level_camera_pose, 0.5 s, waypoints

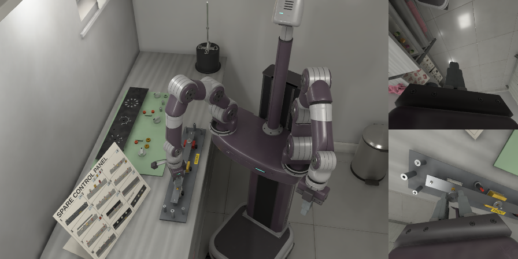R -123 1386 1109, 1 100 1, -35 0 94, 25. L 351 1166 794, -14 98 -17, 78 0 -63, 0. Base. Camera 2309, -2 69 72, 100 3 0
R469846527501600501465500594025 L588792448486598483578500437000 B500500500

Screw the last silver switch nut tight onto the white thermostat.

R469849527501600500465500594019
